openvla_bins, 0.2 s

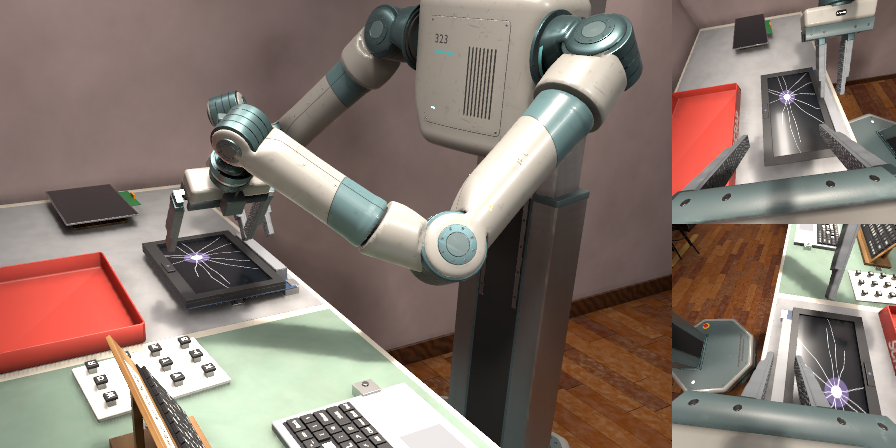R -155 16 1356, 25 95 -18, -88 14 -46, 38. L -213 21 1178, -31 57 76, 88 -14 46, 128. Base. Camera 531, 3 -94 -34

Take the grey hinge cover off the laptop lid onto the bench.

130 138 130 128 128 128 75 128 128 128 128 128 128 255 128 128 128
